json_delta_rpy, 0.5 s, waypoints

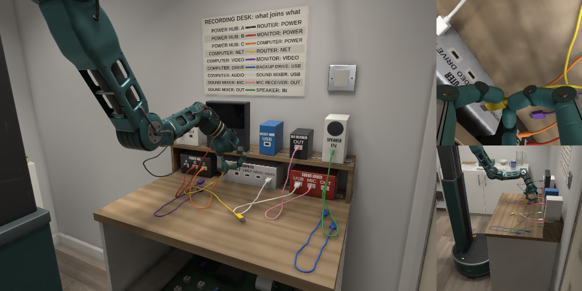R 603 -51 81, 29 0 -96, -47 87 -14, 10, tips 0 -17 137, 6 4 131, -14 8 137. Base. Camera -258 -480 430, 85 46 -26, 47 -88 -2

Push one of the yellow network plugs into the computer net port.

{"arm": {"position": {"x": 13.3, "y": 4.2, "z": -47.6}, "rotation": {"roll": 0.0, "pitch": 2.4, "yaw": 0.0}, "grip": 0.00, "thumb": {"thumb_x": 0.0, "thumb_y": 7.8, "thumb_z": -5.4}, "index": {"index_x": -0.4, "index_y": -0.6, "index_z": 0.6}, "middle": {"middle_x": 9.8, "middle_y": -5.9, "middle_z": -7.3}}, "base": {"forward": 0.2, "left": 0.0, "turn_left": 0.0}}
